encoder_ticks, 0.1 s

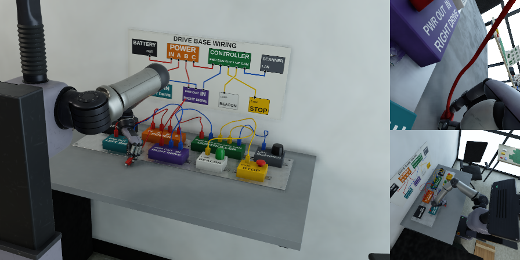R joints 103 19 47 90 115 90 -15, 407 -108 23, -25 13 -96, -38 -92 -2, 2, tips 13 28 104, 14 49 105, 5 37 55, -8 34 50. Torso joints 775. Base. Camera -862 -756 735, 88 28 -38, 32 -94 5
3223,2262,2582,3077,3354,3074,1876,2,13,28,104,14,49,105,5,37,55,-8,34,50,775,0,0,2048

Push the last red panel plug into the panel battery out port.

3226,2263,2583,3078,3356,3077,1876,0,16,52,93,18,25,93,5,37,54,-8,34,49,775,0,0,2048
